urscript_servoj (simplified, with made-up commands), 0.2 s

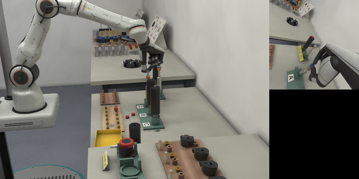R joints 6 20 92 -122 -60 119, 689 66 212, 2 3 -100, 66 75 4, 4, tips 24 47 155, 26 82 157, 9 64 89, -15 61 79, -31 60 72. Torso joints 397. Base. Camera 425 -1483 701, 11 93 -35, 99 -13 -3
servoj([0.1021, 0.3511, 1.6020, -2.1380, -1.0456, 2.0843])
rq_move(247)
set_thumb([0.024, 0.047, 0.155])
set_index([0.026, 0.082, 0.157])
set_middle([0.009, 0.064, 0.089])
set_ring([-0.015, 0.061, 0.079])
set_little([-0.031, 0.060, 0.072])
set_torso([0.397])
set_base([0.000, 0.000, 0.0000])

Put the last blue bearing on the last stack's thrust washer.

servoj([0.1018, 0.3530, 1.6059, -2.1367, -1.0400, 2.0780])
rq_move(255)
set_thumb([0.025, 0.057, 0.151])
set_index([0.027, 0.073, 0.153])
set_ring([-0.015, 0.062, 0.079])
